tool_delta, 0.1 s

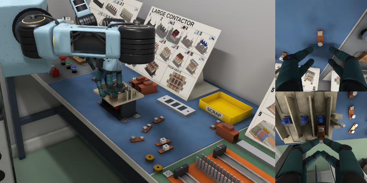R -88 576 1076, -9 97 -21, 59 -12 -80, 8, tips 18 -12 131, 19 12 131, -19 5 128, -19 -7 128. L -145 632 1425, 19 95 25, -79 0 62, 38, tips 19 27 131, 19 -27 131, -19 -27 131, -19 27 131. Base. Camera 681, 1 47 88, 100 -3 0

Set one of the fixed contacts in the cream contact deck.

R500500501500500500492t500508497i500487494m500494497r500506497 L500500500500500500499i500500500m500500500r500500500 B500500500
